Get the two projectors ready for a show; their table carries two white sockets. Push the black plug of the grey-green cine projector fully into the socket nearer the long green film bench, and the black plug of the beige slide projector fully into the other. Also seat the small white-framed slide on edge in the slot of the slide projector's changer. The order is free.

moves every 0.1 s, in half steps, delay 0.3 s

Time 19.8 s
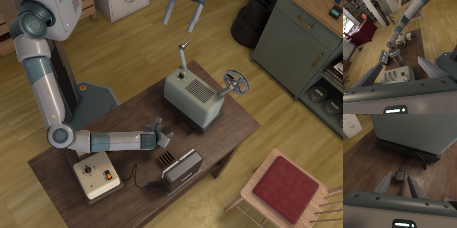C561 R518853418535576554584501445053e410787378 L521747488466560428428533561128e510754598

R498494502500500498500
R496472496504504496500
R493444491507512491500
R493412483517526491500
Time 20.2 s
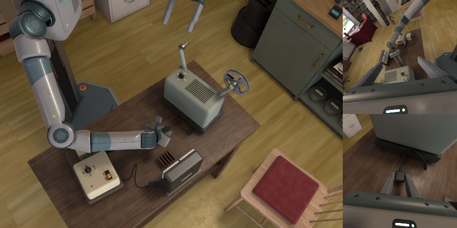C561 R518854418535577554584500445035e410787378 L521746488466560428428533561128e510754598

R492392477529542490500
R494388476544556492500
R498392476554564497500
R500404478560568501500
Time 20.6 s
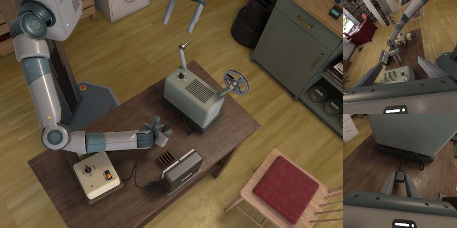C561 R517845416542573554579500439035e405785376 L521747488466560428428533561128e510754598

R504414478565568505500
R504424480569566504500
R504430482571564506500
R504436482571562506500
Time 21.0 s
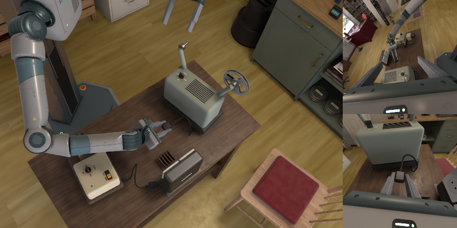C561 R517829412562557554554520418035e392781370 L521746488466560428428533561128e509754598

R505440484573562508500
R505446484575560508500
R505452484577558510500
R505458486577554510500
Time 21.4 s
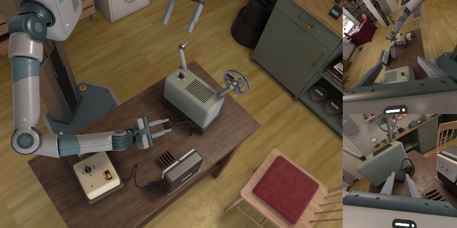C561 R518818408580538547519558421035e380778368 L521747488466560428428533561128e510754598

R505462486577554510500e510436477
R505470486577552510500e517448483
R504480482577554510500e517468491
R504488478579554509500e514494499
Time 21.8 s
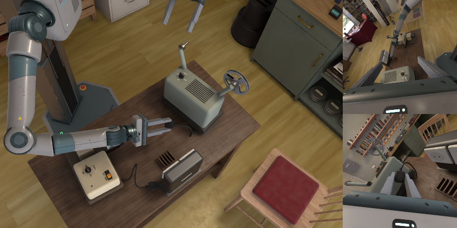C561 R519812406589527536496584445035e378773366 L521747488466560428428533561128e510754598

R502494480579554509500e514508503
R502498482579552507500e517518507
R503504484579552507500e521526510
R505510486577552508500e521534512
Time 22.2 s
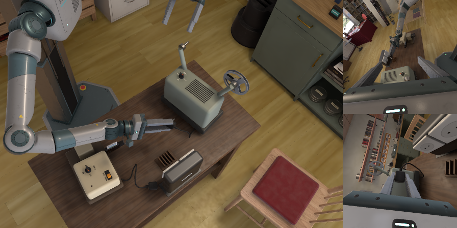C561 R520809403596521519481598489035e379766363 L521747488466560428428533561128e509754598

R505516484577554510500
R505522486577554510500
R503530484575556510500
R503536486575558508500
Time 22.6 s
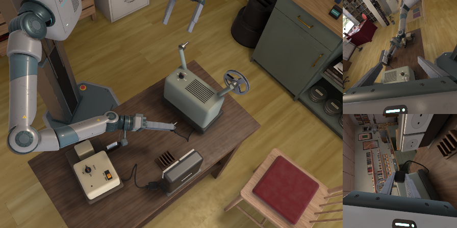C561 R521810400598522498481589542035e382771365 L521747488466560428428533561128e509754598

R505540484573560508500
R505544484571562508500
R506546481569564508500e561554537
R508546481567566508500
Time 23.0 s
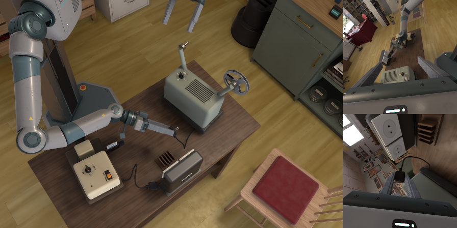C561 R522815397594530481494566575035e386776367 L521747488466560428428533561128e509754598

R510546479563570509500
R512544477559572509500
R514542473555574509500
R516536473549572508500
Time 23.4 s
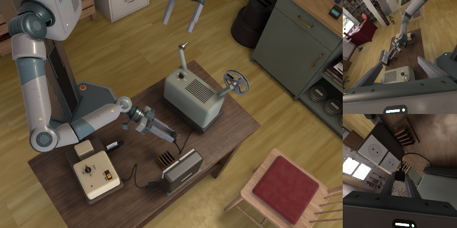C561 R524823393580547463526530592035e397788375 L521747488466560428428533561128e509754598

R518530472541568507500e593532560
R518522472531558505500
R518514474523548506500
R514510479516534505500
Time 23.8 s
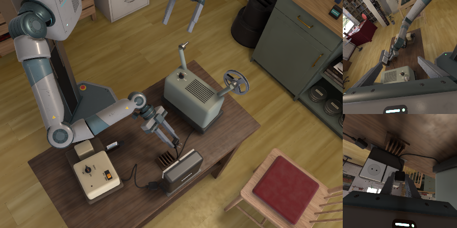C561 R526829389562561451556509582035e407794382 L521747488466560428428533561128e509754598

R511504485510524503500
R507502491
R504498496
R500498500502502500500
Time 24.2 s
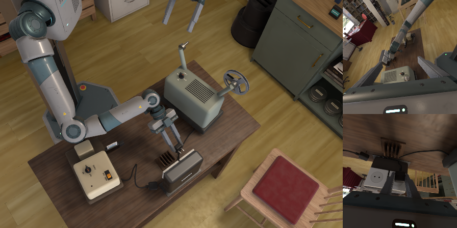C561 R529832385546570445576501565035e420797390 L521747488466560428428533561128e509754598

hold
hold
hold
R505498492500500498500
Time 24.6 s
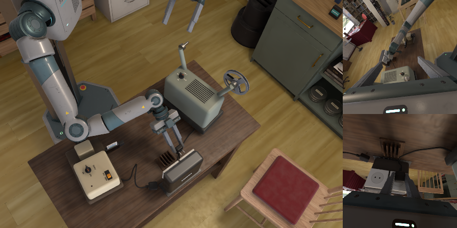C561 R530832384544570444578501562035e421797391 L521746488466560428428533561128e509754598

R510496481
R514494477500500496500
R514496479
R509500487
R505504492
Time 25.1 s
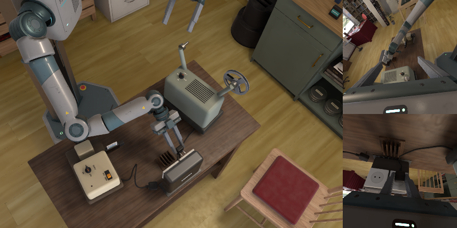C561 R531831382545570444578500562035e422796391 L521747488466560428428533561128e509754598

R504508496500500500500
R503510494
R505508492
R507500491
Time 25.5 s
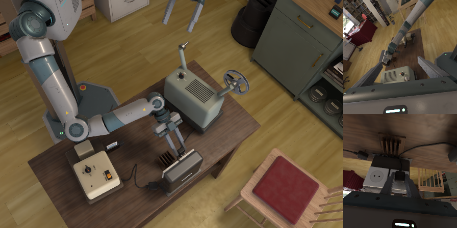C561 R532832380545569444578499562035e422796391 L521746488466560427428533561128e509754598

R504496496
hold
hold
hold
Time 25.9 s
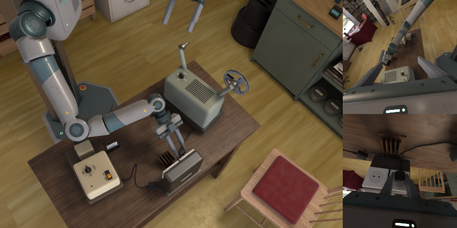C561 R533832379545569444578499562035e422796391 L521747488466560428428533561128e510754598

hold
R509498489504500504500
R515498483508500505500
R520498474
R524498470502500502500
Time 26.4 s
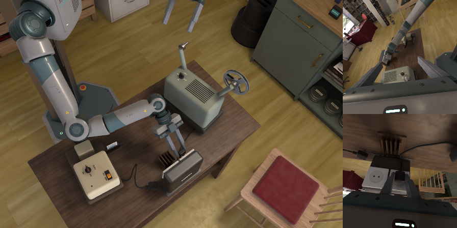C561 R533832379545570444578499562035e422796391 L521746488466560428428533561128e510754598

R525498468498500498500
R529498461494498495500
R529498461
R525498468
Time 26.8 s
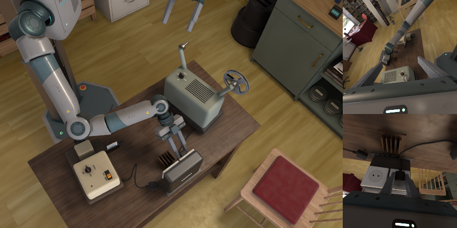C561 R535832377542574447579500562035e425794392 L521746489466560427428534561128e509754598

R516498479498498496500
R507500489500496498500
R500500498500496500500
R494500504502496500500
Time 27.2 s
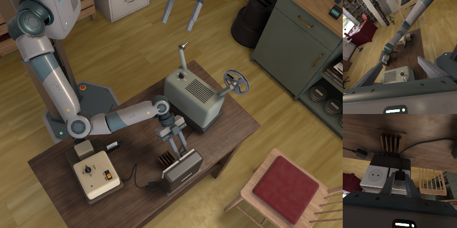C561 R535832377542573446579500561035e426794392 L520746489466560427428534561128e509754598

R493500507
hold
R495500506
R495500506
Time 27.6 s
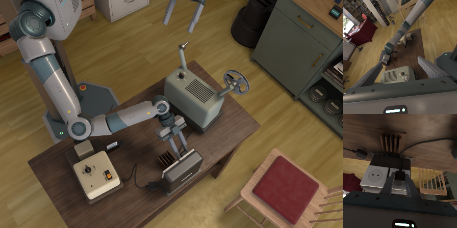C561 R535832377542573446579499561035e425795392 L522747487466560428428533561128e510754597

hold
hold
hold
R496500504502498502517
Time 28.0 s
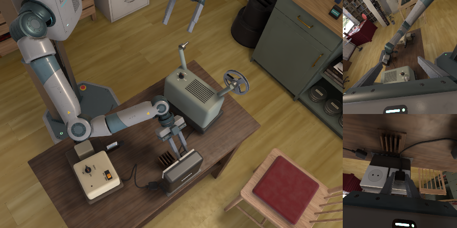C561 R535832377543573447579499562035e425795391 L521747488466560428428533561128e510754598

hold
hold
hold
R498496502500498500500
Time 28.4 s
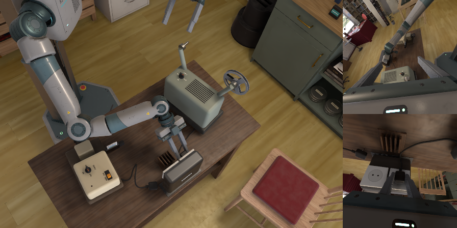C561 R535833377543574447578499562051e424795391 L521747488466560428428533561128e509754598

R485486513498490498500e487492485
R470472527496480498500
R447448533492466499500 L496498502
R432426526488456503504
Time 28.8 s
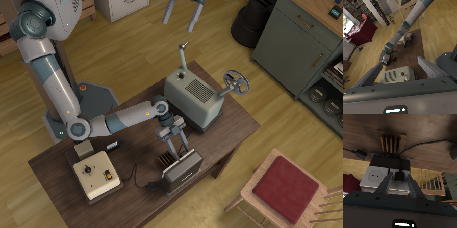C561 R535832377543574448578499563052e424795391 L521747488466560428428533561128e509754598

R424404502483448507500
R422392476477444514500
R424392450474442520500
R426402430472442524500
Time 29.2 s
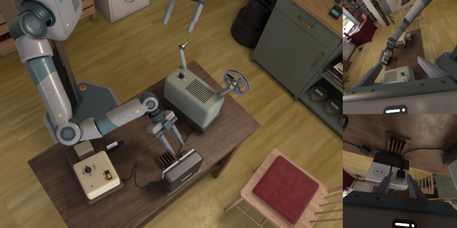C561 R527824381552572453566502575056e416792384 L521747488466560428428533561128e509754598

R425438414475442532500
R424480406479444538500
R424534408490448543500
R429576414502454542500
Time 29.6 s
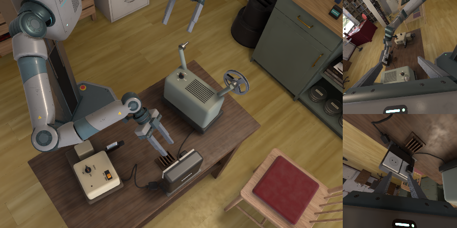C561 R516809373558571460538520590056e401778371 L521747488466560428428533561128e509754598

R437608423513460539500
R446622430521468532500
R457620441526474526500
R466610455530482518500e515518507
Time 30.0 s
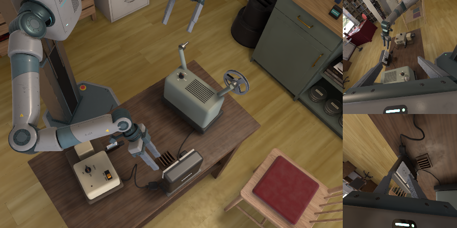C561 R503817357549583474502529596056e386764363 L521746488466560428428533561128e509754598

R479592470531488511500
R488574479529494508500
R497552488522498504500
R502534496514500503500
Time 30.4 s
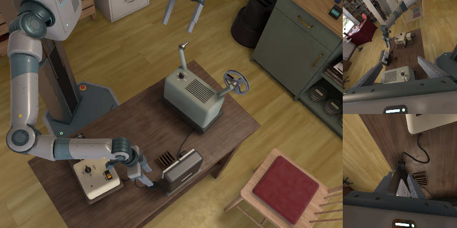C561 R498834349540591491489515598056e385765363 L521747487466560428428533561128e509754598

R502518500508502501500
hold
hold
hold
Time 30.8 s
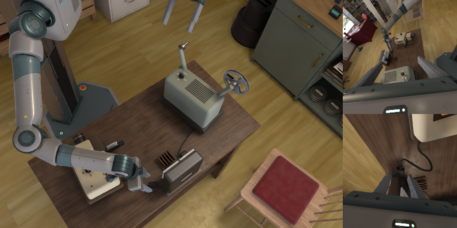C561 R497843347538592503487502599056e389768365 L521747488466560428428533561128e509754598

hold
R504514504500498500500
R512530505500496500500
R519546506500494500500
R521550506
